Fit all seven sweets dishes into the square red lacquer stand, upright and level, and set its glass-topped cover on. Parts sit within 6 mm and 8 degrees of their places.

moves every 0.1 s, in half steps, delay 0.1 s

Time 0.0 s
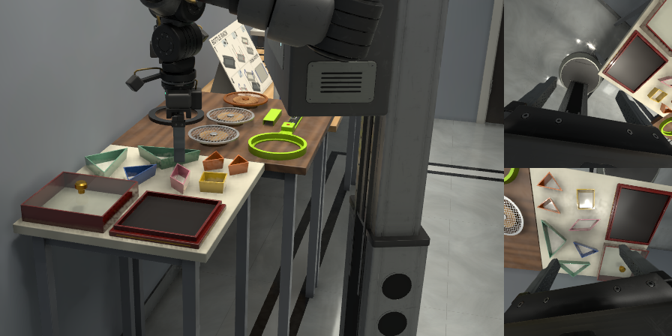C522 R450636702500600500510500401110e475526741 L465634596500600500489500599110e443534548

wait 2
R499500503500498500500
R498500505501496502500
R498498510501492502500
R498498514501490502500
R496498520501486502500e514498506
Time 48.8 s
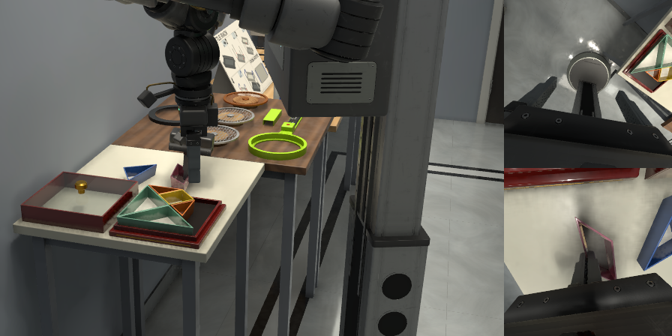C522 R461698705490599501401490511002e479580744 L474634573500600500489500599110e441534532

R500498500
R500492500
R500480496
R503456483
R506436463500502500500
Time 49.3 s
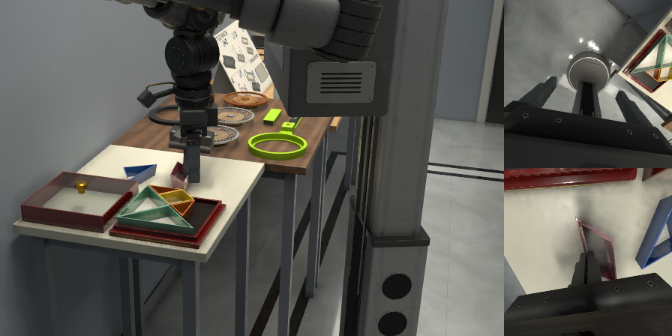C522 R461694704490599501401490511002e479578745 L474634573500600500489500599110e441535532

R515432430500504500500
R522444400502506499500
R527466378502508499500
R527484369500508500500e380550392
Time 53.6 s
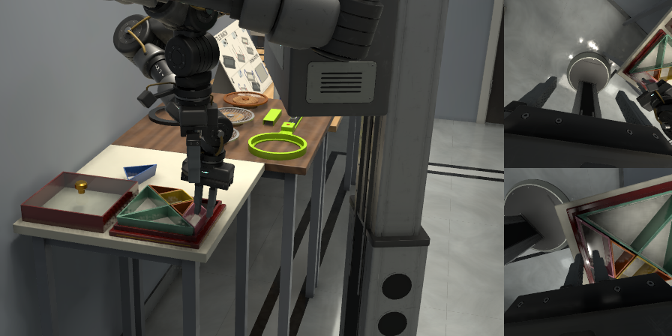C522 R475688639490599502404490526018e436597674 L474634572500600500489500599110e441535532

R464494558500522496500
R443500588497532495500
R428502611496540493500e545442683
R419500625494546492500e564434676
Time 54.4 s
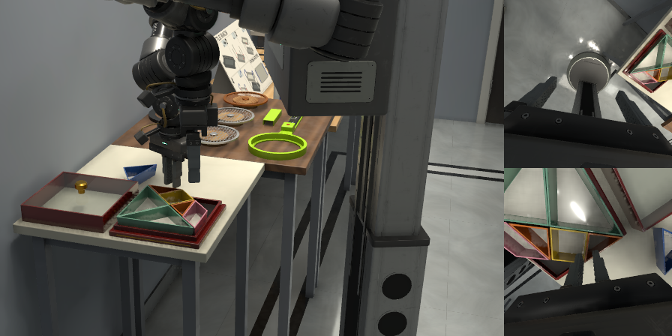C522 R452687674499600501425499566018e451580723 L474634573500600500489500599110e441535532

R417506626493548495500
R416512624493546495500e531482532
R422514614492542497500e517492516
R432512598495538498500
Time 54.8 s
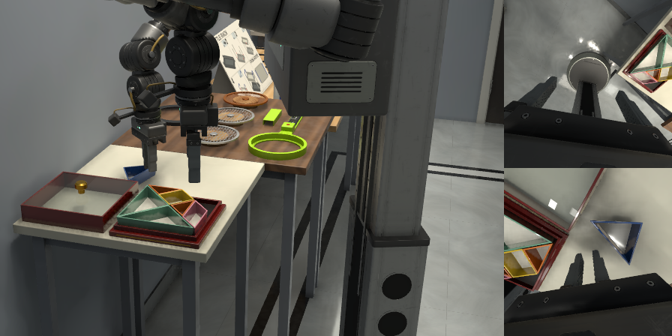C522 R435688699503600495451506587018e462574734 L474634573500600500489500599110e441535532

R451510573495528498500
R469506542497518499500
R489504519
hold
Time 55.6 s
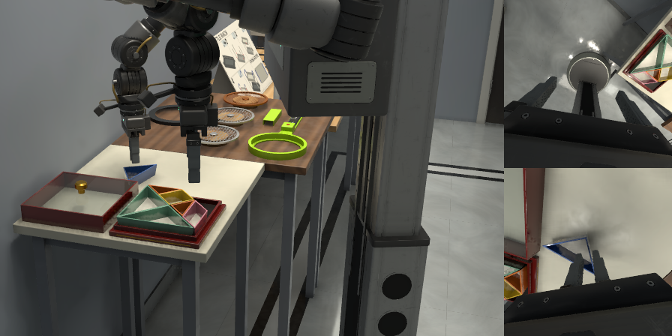C522 R424691715503600491471510595018e462575734 L474634573500600500489500599110e441535532

R498506501
R497516499
R499524498
R499528498
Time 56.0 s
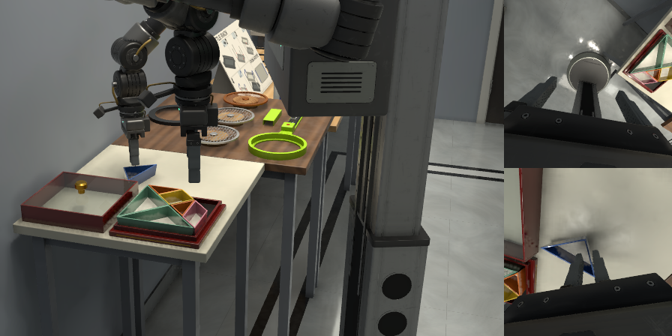C522 R424693716503600491471510595018e462576734 L474634573500600500489500599110e441535532

R500528500
R500520500
R502512499500500500482
hold
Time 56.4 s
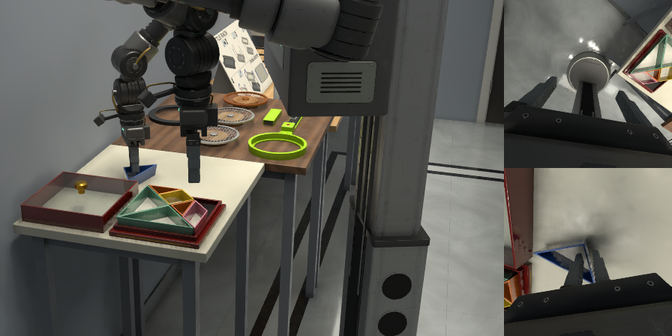C522 R424698715503600491471510595018e460580731 L474634573500600500489500599110e441535532

R500500500
hold
hold
R500500500
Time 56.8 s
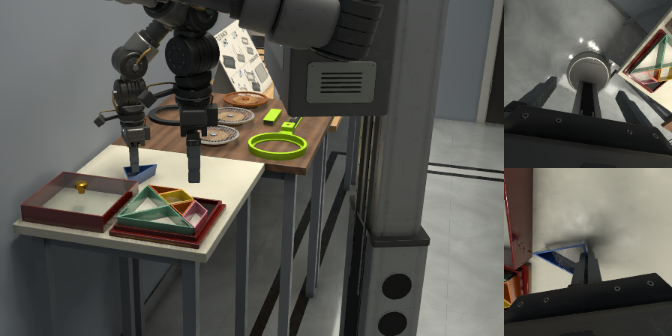C522 R424698715503600491471510595002e460581731 L474634573500600500489500599110e441535532

R500498500
R500492500
R501480497500502500500
R510454488498512501500
R521434479498522501500
R538430464500540500500
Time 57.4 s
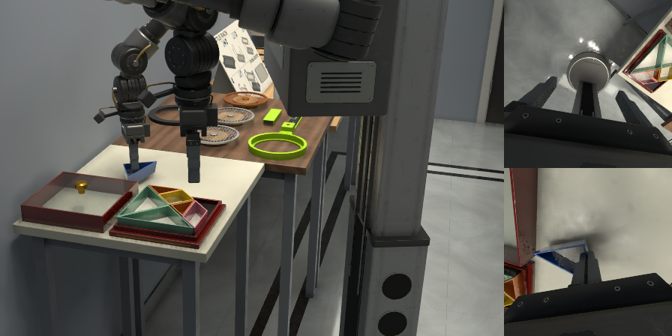C522 R424694715503599490473510596002e462578733 L474634573500600500489500599110e441535532

R555444448499556498500
R567466436499568498500e536486527
R571486432499574498500e526500516
R569498428500578500500e514510506
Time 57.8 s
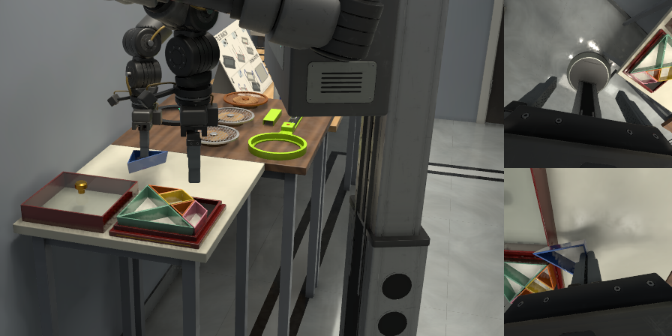C522 R436682704498599490514510598002e471572742 L474634573500600500489500599110e441534532

R569500428500578500500
R572500429498578501500
R572500429498578501500
R572500429499578498500
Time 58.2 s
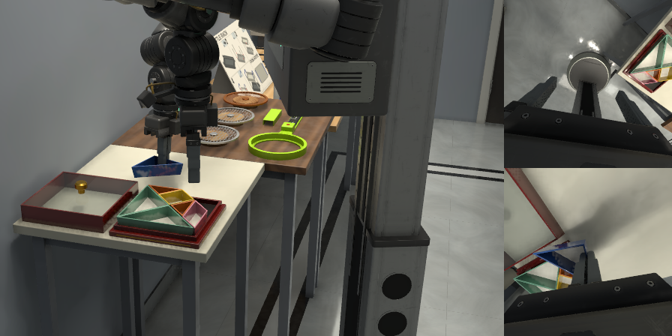C522 R450683690493599492563510577002e472577741 L474634573500600500489500599110e441535532

R570502430499578498500
R572504429500578500500e456548452
R572504429500578500500e444554436
R566504434500572500500e434554421
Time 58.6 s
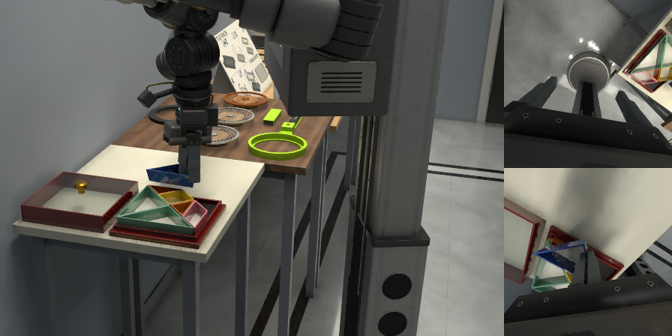C522 R462683677490599496591510540002e467583736 L474634573500600500489500599110e441535532

R561506439499568498500e430554403
R555506444500562500500e426554387
R550504451500554500500e431548378
R536504464500540500500e448532399
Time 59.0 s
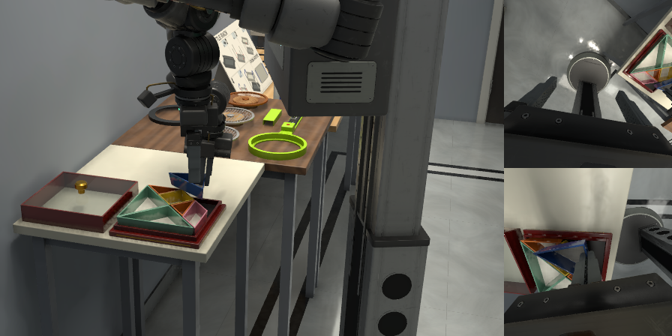C522 R475684665490599500599510494002e454594717 L474634573500600500489500599110e441535532

R521502479500526500500e469518433
R507500492e486508467
hold
hold
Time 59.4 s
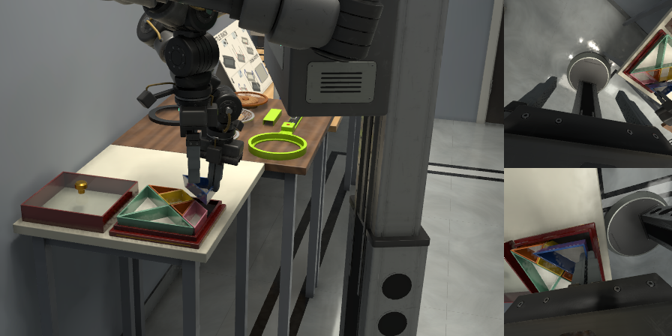C522 R480684659490599502596511475002e447599703 L474634572500600500489500599110e441535532

R500500500
hold
hold
hold
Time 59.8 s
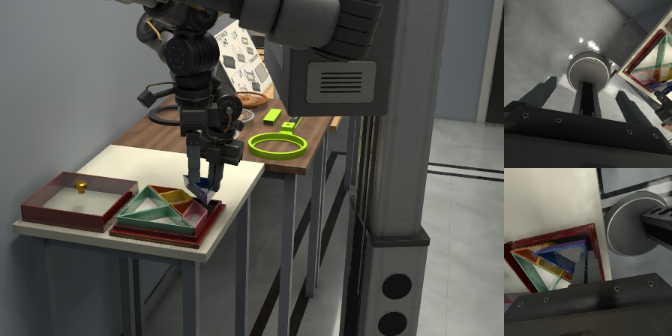C522 R480685660490599502596510475002e447599702 L474634573500600500489500599110e441535532

hold
R501502502
R503506501500502500500
R502516499
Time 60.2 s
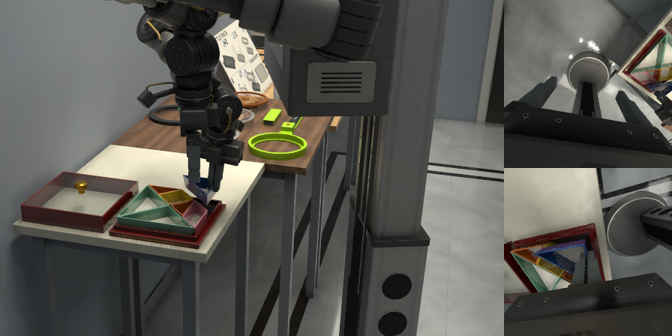C522 R480685660490599502596510475002e447599703 L474634573500600500489500599110e441535532

R502526499
R501536502
R501538502
R501530502500500500500
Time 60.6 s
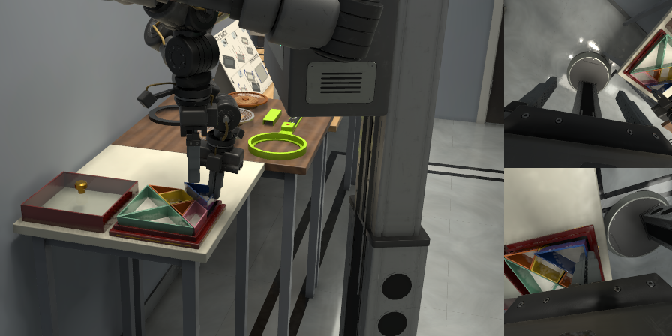C522 R480692660490599503596510474002e452603708 L474634573500600500489500599110e441535532

R503520501
R502510499
hold
hold
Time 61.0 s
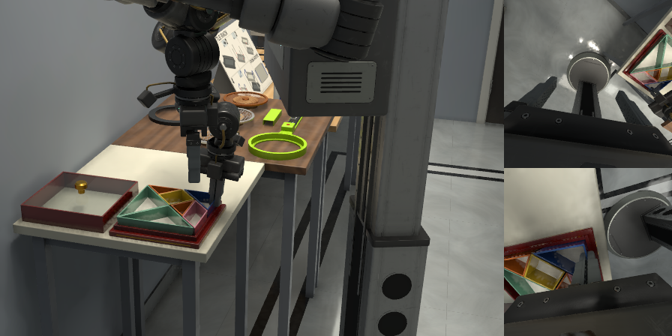C522 R480695660490599503596510474002e455604710 L474634573500600500489500599110e441535532

hold
R500500500500500500516
hold
hold
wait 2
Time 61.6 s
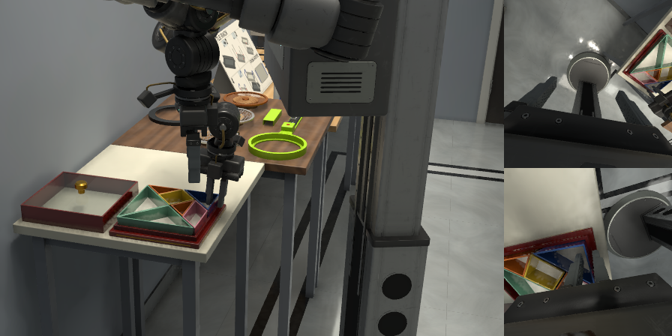C522 R480695660490599503596510474018e455605710 L474634573500600500489500599110e441535532

R500492500
R498478501
R493452499
R482432500
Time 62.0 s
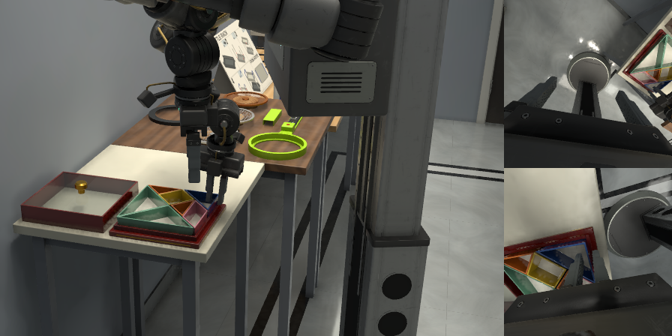C522 R480690660490599502596510474018e452602708 L474634573500600500489500599110e441535532

R452432501501500497500
R419448507500500496532e476416532
R386472509500500496500
R366488513500500496500
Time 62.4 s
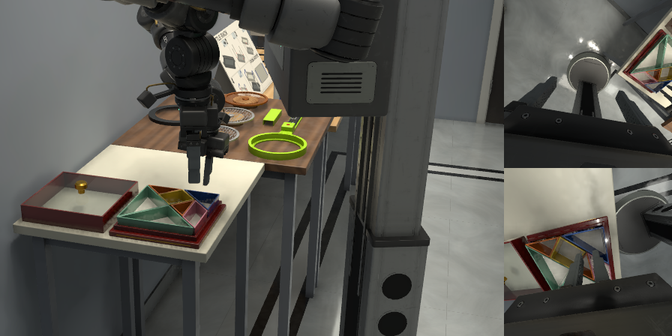C522 R466679661492600502596508474031e446588711 L474634572500600500489500599110e441535532

R354498512499500494500
R351500509497500495500
R350500507497498495500
R354500507498498496500e475474477
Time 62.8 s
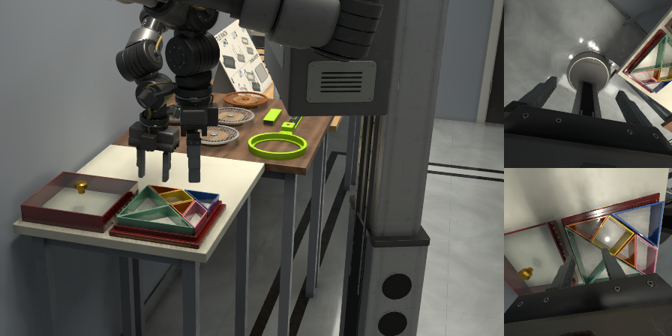C522 R440679663496600501597504474050e446581715 L474634573500600500489500599110e441535532

R351504509498500496500e466478459
R358508510498500496500
R373508509
R396506506499500498500
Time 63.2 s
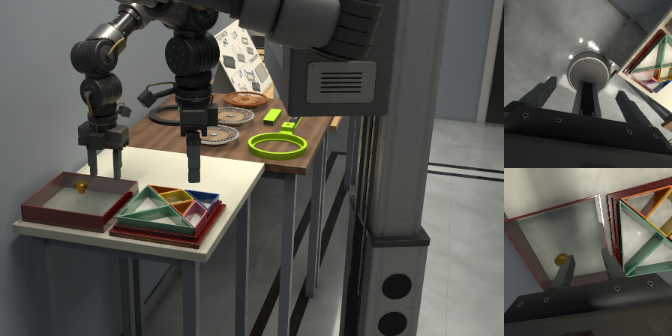C522 R408680665500600500597500475050e439578706 L474634573500600500489500599110e441534532

R433506504
R466504503
R490502503
hold
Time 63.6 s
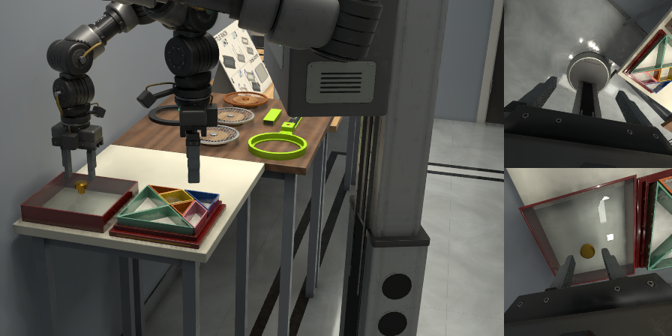C522 R398681666500600500597499475050e436578700 L474634572500600500489500599110e441535532

hold
hold
hold
R502504499502500499500
R502508499
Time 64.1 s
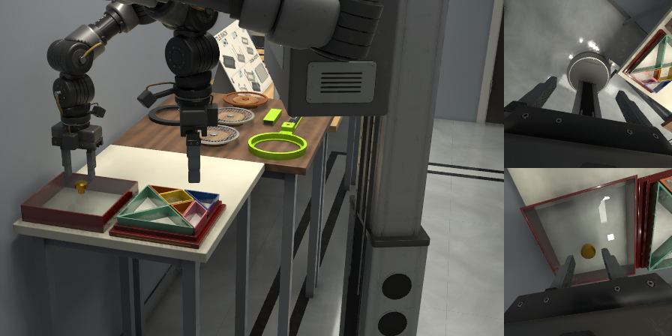C522 R398681666500600500597500475050e436578700 L474634573500600500489500599110e441535532

R502518499
R501526502
R501532502
R500532500
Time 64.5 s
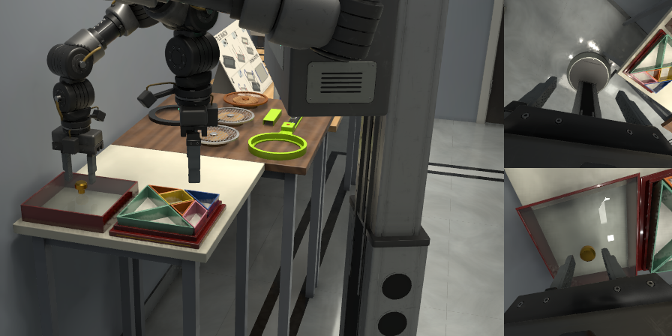C522 R399684666500600500597500475050e436580698 L474634573500600500489500599110e441535532

R499524498
R500512500500500500460
R501504502500500500460
R502502499500500500460
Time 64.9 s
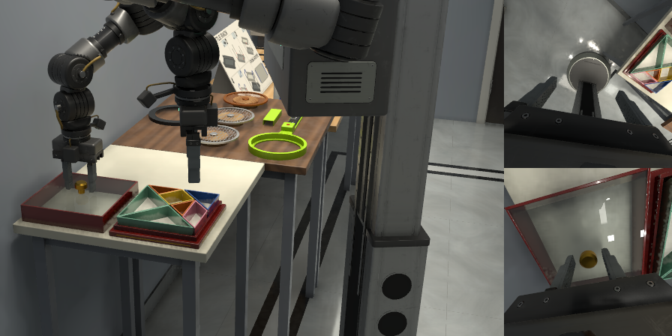C522 R398689666501600500597500475050e437584696 L474634573500600500489500599110e441535532

R500500500501500502460
R500500500500500500468
hold
R500498500
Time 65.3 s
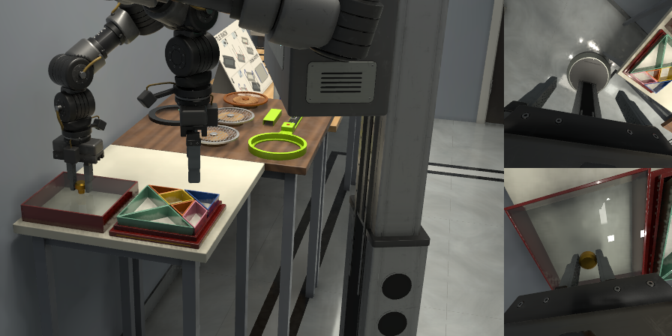C522 R399690666501600501597500475029e437584696 L474634573500600500489500599110e441535532

R500488500
R502474499
R507446496
R519426493e501450533
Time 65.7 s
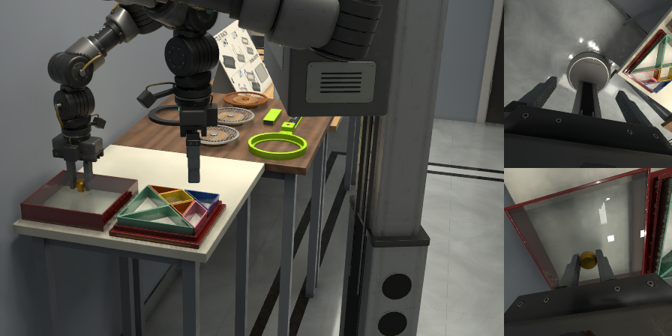C522 R399688666501600500597499475029e437583697 L474634573500600500489500599110e441535532

R540426487e507452541
R571446481e510468539
R597474475500500500500e515490535
R612490469
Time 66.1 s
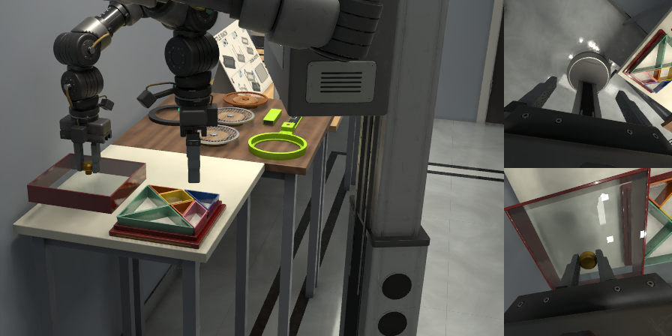C522 R406675664500600501597500475029e438575705 L474634572500600500489500599110e441535532

R617498467
R619500466
R618502464
R617506467
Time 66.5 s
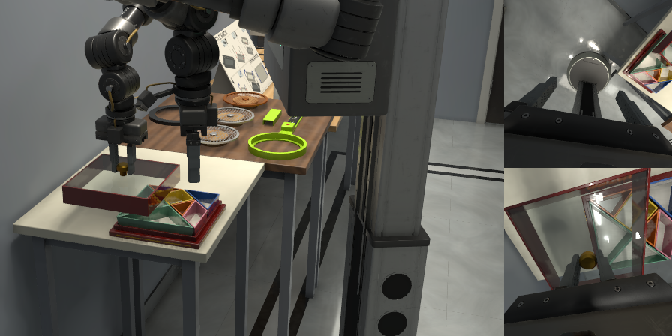C522 R429674657499600501597501474029e441577709 L474634573500600500489500599110e441535531

R603506469e495524476
R586508476
R556504483
R531504491
